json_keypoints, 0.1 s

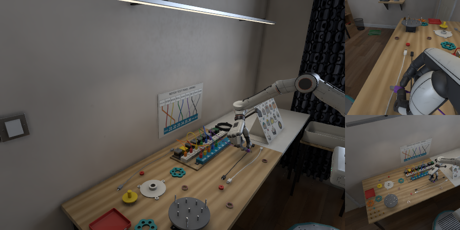R 598 92 76, -53 11 -84, 20 98 0, 0, tips 24 51 155, 26 79 157, 9 63 90, -14 60 80, -31 59 73. Base. Camera 284 1260 717, 57 -75 -35, -80 -61 1
{"arm": {"points": [662.0, 79.6, 177.3, 596.5, 82.6, 76.4, 600.5, 102.2, 76.4], "thumb": [24.5, 50.5, 155.1], "index": [26.3, 78.5, 157.2], "middle": [9.5, 63.0, 89.7], "ring": [-14.0, 60.3, 80.2], "little": [-31.1, 59.0, 72.7]}, "base": [0.0, 0.0, 0.000]}

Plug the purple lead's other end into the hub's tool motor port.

{"arm": {"points": [673.9, 95.7, 205.5, 613.0, 113.1, 103.1, 617.9, 132.9, 105.6], "thumb": [25.5, 59.5, 151.1], "index": [27.2, 71.8, 153.9], "middle": [9.5, 63.9, 88.8], "ring": [-14.0, 60.4, 80.3], "little": [-30.2, 58.6, 73.1]}, "base": [0.2, -0.1, 0.000]}
